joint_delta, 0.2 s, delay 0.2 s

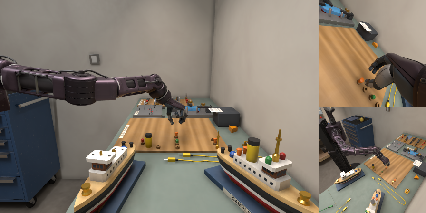R joints 67 68 -66 62 58 -55 41, 553 -555 87, 6 -1 -100, 76 -64 5, 24, tips 13 21 105, 19 58 106, 5 58 105, -8 34 55, -18 33 50. Torso joints 654. Base. Camera -98 -955 357, 77 58 -26, 60 -80 -1

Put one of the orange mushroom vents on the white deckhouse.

R472493498484499533506499t500500500i500500500m500500500r500500500l500500499
